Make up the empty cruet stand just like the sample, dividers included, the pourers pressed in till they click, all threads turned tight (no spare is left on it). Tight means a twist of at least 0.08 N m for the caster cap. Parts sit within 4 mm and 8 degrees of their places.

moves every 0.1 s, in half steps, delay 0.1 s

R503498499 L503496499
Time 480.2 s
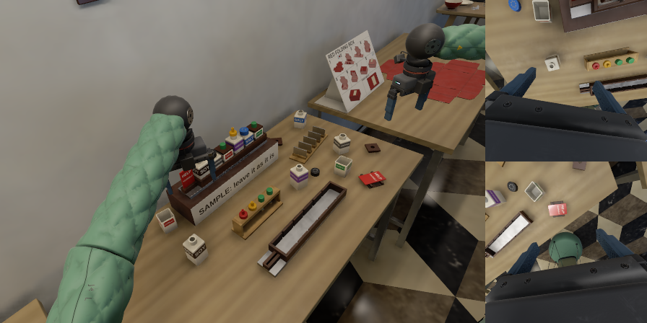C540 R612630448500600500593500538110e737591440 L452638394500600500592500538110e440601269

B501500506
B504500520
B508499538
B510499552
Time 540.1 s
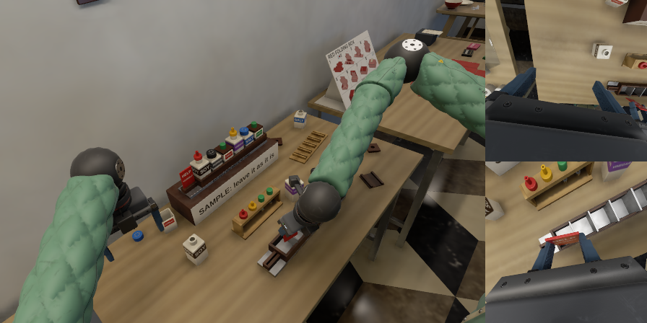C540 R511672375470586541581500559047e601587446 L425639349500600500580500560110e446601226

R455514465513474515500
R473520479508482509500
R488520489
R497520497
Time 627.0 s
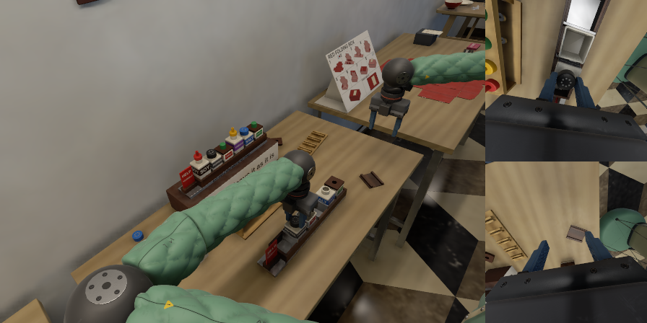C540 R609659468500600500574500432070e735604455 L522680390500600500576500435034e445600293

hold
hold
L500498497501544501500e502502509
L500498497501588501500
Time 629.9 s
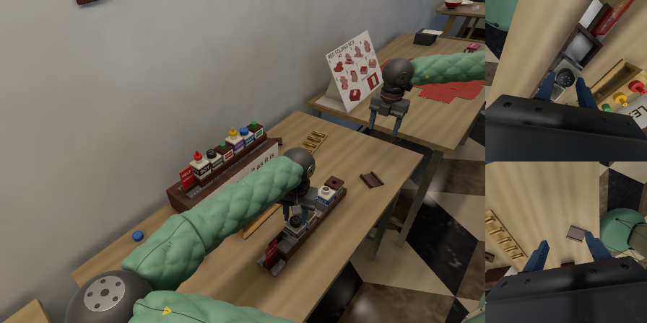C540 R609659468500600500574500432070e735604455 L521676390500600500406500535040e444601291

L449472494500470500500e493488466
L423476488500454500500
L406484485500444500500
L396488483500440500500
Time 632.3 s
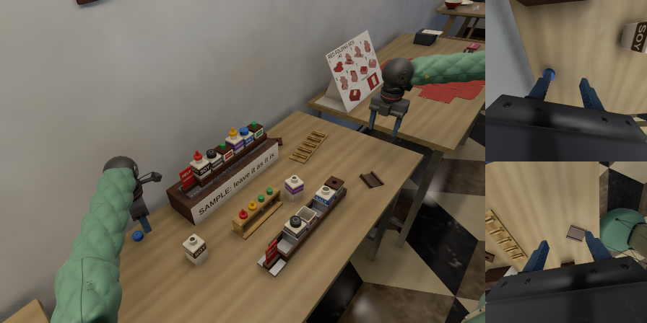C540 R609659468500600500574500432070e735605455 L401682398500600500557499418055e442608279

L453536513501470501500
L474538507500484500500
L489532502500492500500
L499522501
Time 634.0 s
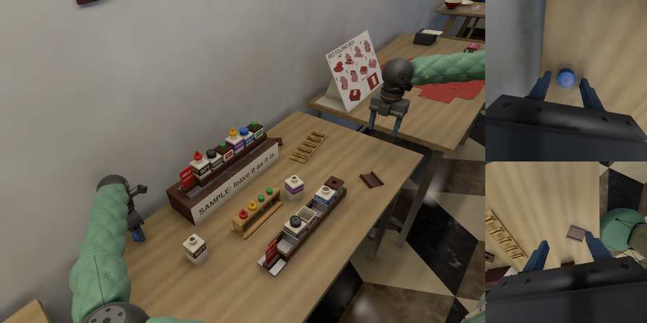C540 R609659468500600500574500432070e735604455 L392700400500600500573500431054e442615286

L501500499500500500500
hold
hold
L501498499500500500495
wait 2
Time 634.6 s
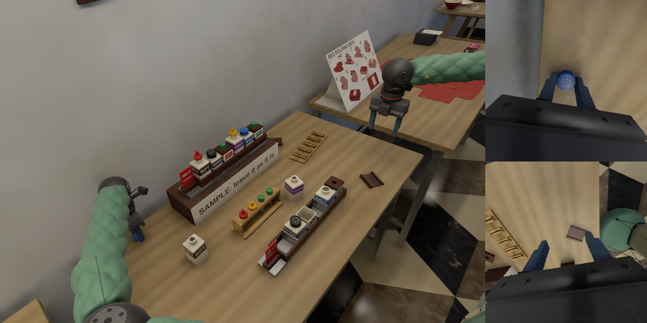C540 R609659468500600500574500432070e735604455 L392701401500600500573500431034e442616287

hold
L502478496
L507458493500498500500
L527440482500488500500
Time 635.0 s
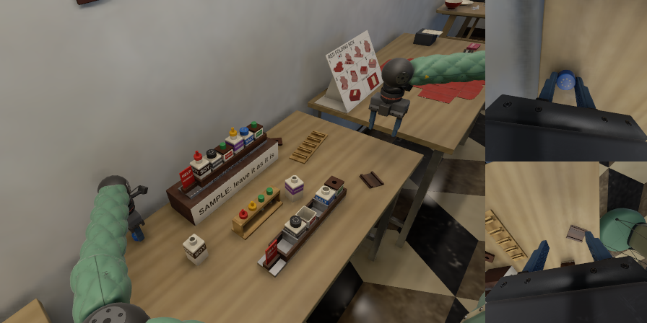C540 R609659468500600500574500432070e735604455 L393696400500600500574500432034e442614285

L551434470500478500500e496470466
L578436468500466500500e497464457
L598442472499458499500e498472462
L609452484499450499500e500476476
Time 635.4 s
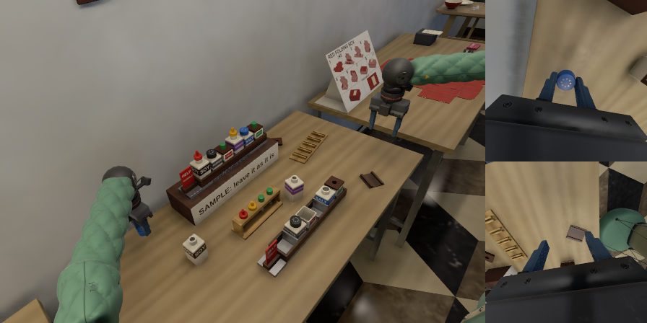C540 R609659467500600500574500432070e735604455 L408685395499600500587501450034e441606273

L609460496499448499500e502480493
L616466507499448499500e504478507
L618468512499446499500e505478517
L614472516501446499500e504484526
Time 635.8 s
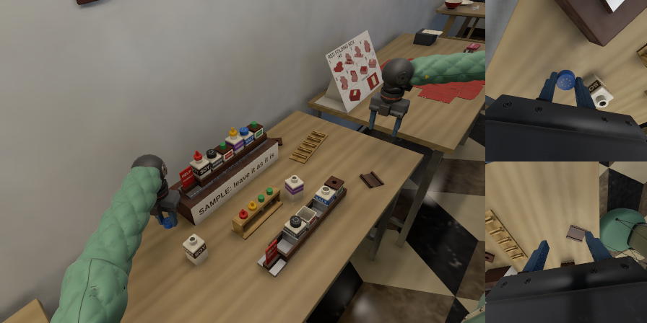C540 R609659468500600500574500432070e735605455 L431678395499600500599501486034e442601270

L613474522501446499500e505486536
L615478524499446499500e506486543
L613478525499448499500e508482551
L612480526501448499500e510482553
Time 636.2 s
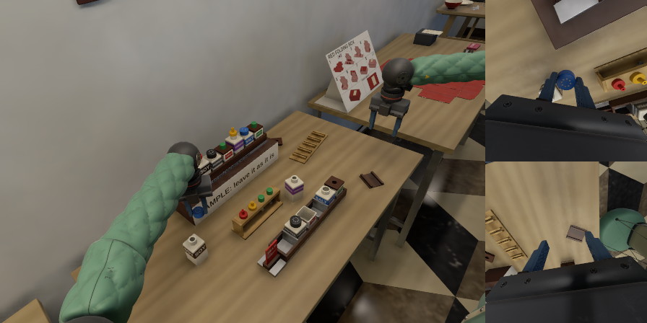C540 R609659468500600500574500432070e735605455 L454673401499600500597501524034e443596276

L615482527501446499500e512480559
L615484527500444500500
L612484526500446500500
L610486525501446499500e517484568
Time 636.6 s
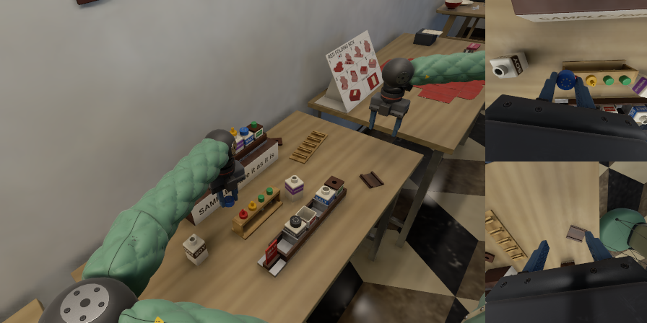C540 R609659468500600500574500432070e735605455 L478670407499600500580501560034e445591287

L615486524501444499500e521480572
L611488522501446499500e523482571
L613490522501446499500e525484574
L614492519499446499500e529482578
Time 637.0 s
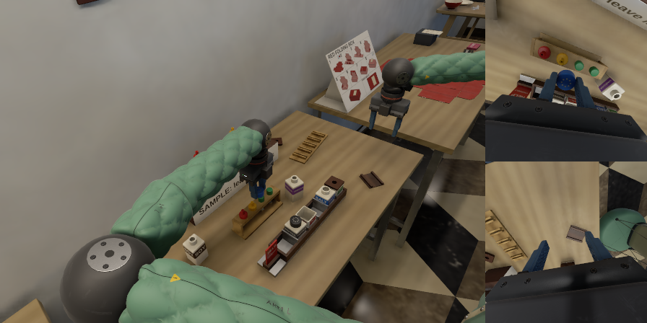C540 R609659468500600500574500432070e735605455 L505668413499600500547500588034e450586300

L614492519499444499500e534480580
L614494517500444500500e538482582
L612496515501446499500e541486582
L612500515501446499500e543486582
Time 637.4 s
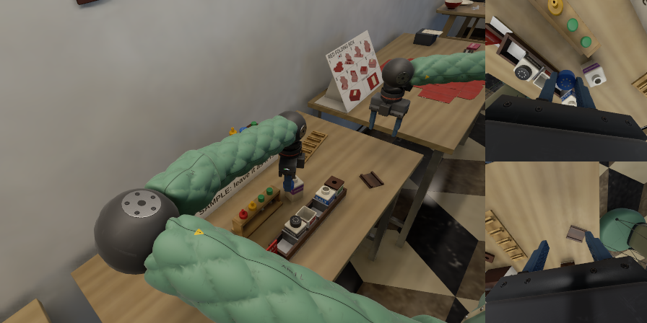C540 R609659468500600500574500432070e735604455 L526667417500600499513501599034e457580316

L607504512501448499500e546486579
L594508510500454500500
L579508507500462500500
L556516503501472499500
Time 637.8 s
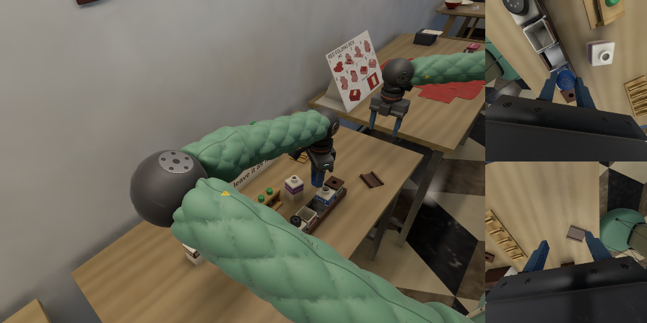C540 R609659468500600500574500432070e734604455 L546669420500600499479501598034e466577330

L534520502501484499500
L516522499501492499500
L506518498
L502514496
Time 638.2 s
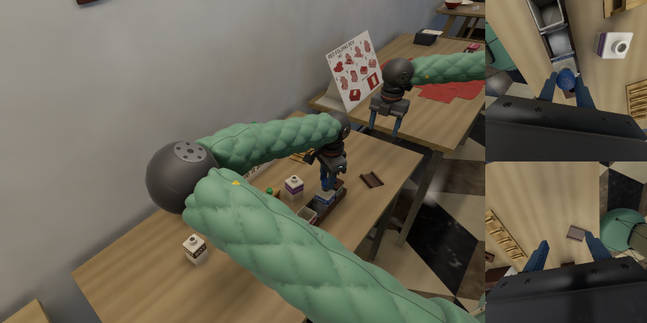C540 R609659468500600500574500432070e734604455 L551674421500600500471500596034e468579334

L500508497
L500504497
L500502497
hold
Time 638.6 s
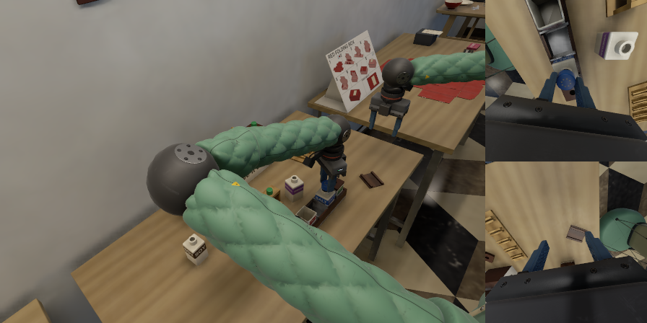C540 R609659468500600500574500432070e735604455 L551676421500600500472500596034e468580334

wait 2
L497498497
L496502496
L495504494
L496504496
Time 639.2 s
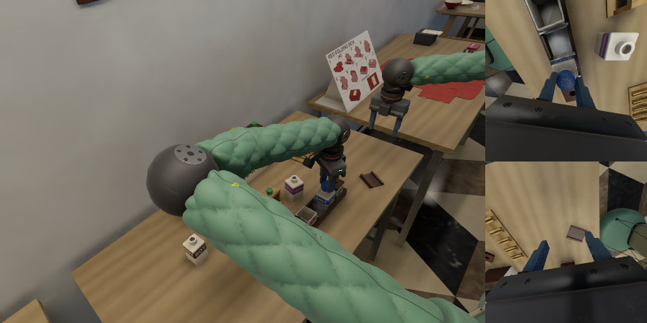C540 R609659468500600500574500432070e734604455 L551677420500600500472500596034e468580334

L499504496
L500506497
hold
L499496496
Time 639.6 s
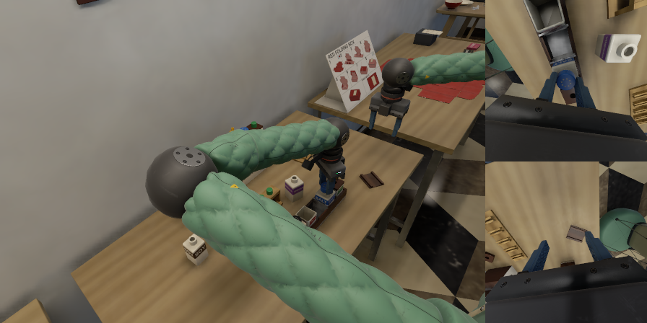C540 R609659468500600500574500432070e734604455 L551678420500600500472500596034e467581334

hold
hold
hold
hold
hold
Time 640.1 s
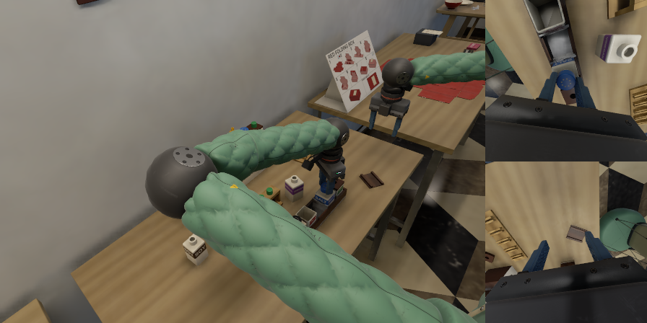C540 R609659468500600500574500432070e734604455 L550678420500600500472500596034e467581334

L499498499500544500500
L499500499500588500500e497526508
L499502499500608500500
L499500496500610500500
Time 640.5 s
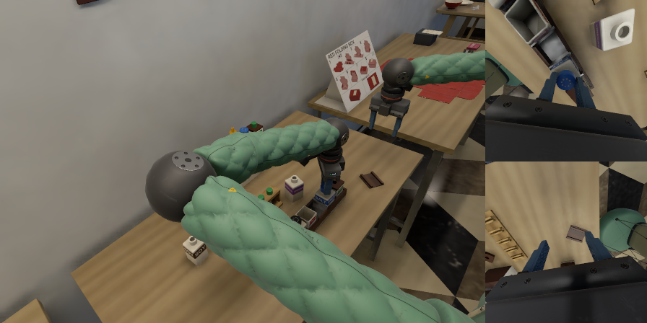C540 R609659468500600500574500432070e734604455 L550678420500600500521500598034e466584334

L499500496500610500500e494532505
L499500496500608500500
L499500496499610501500e495528507
L499500496499610501500e495526507
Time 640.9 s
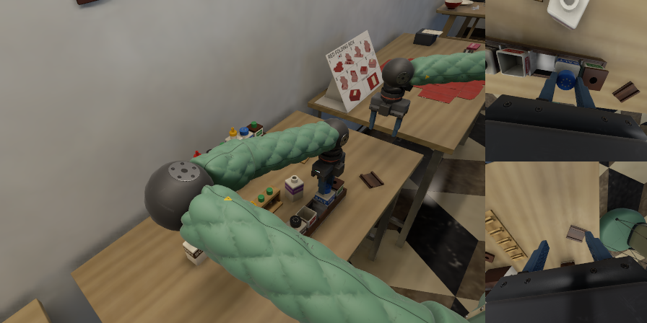C540 R609659468500600500574500432070e734605455 L550678420500600500585500553034e464589333

L500500497500608500500
L499500496499610501500e500522508
L499498496499610501500
L499500496500608500500e501520507
